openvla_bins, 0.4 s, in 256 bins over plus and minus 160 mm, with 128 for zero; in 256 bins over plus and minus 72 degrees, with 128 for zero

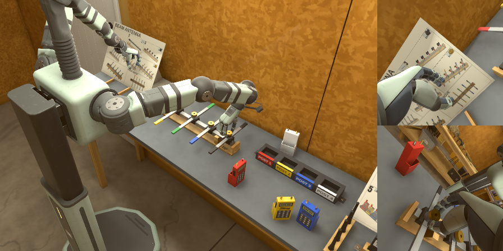R 168 30 1408, 1 76 65, -80 40 -45, 24, tips 13 20 105, 20 56 106, 6 57 105, -8 34 55. L -281 -309 1707, 1 77 64, -68 48 -56, 37, tips 13 -14 104, 20 -64 106, 5 -64 105, -9 -34 56. Base. Camera 1031, -2 -76 -65

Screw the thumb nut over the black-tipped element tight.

129 128 128 129 144 141 11 129 148 122 127 121 125 127 122 125 128 128 127 128 128 128 128 128 128 115 128 128 128 128 128 128 128 128 128 128 128 128 128 128 128
